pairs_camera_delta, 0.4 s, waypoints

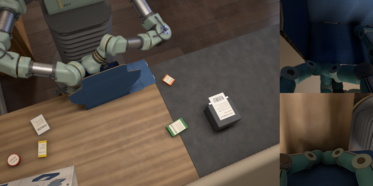R -274 9 1240, -8 35 93, 14 -92 36, 7, tips 0 -13 143, 5 -3 140, -14 5 144. L -285 -57 1209, -69 59 41, 69 71 14, 0, tips 0 0 138, 1 -8 143, -8 -5 145. Base. Camera 2024, 6 -39 -92

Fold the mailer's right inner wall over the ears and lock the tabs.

R: position x=-3 y=+6 z=+11 rotation rx=+0.1 ry=-0.2 rz=+0.2 grip=-7 thumb thumb_x=+0 thumb_y=+4 thumb_z=-2 index index_x=-7 index_y=+0 index_z=-2 middle middle_x=+7 middle_y=-5 middle_z=-3 | L: position x=+1 y=+5 z=+16 rotation rx=+1.3 ry=+0.4 rz=-0.6 grip=+35 thumb thumb_x=+0 thumb_y=-14 thumb_z=-9 index index_x=-28 index_y=+24 index_z=-31 middle middle_x=+35 middle_y=+21 middle_z=-35 | base forward=+0 left=+0 turn_left=+0.0
